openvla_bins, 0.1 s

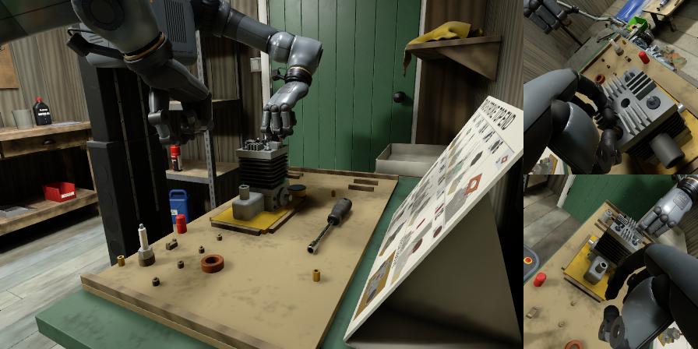R -127 -47 517, 5 96 26, 49 -25 83, 0, tips 17 34 107, 25 58 109, 6 44 75, -13 40 67. L 44 -80 752, 6 96 27, 59 -25 77, 0, tips 17 -36 107, 25 -57 109, 6 -44 64, -13 -41 58. Base. Camera 301, -5 -96 -26

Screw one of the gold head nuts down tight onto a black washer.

128 128 128 128 128 128 0 128 128 128 128 128 128 128 128 128 128 128 128 127 128 128 130 170 140 1 128 128 128 128 128 128 128 128 128 128 128 128 128 128 128
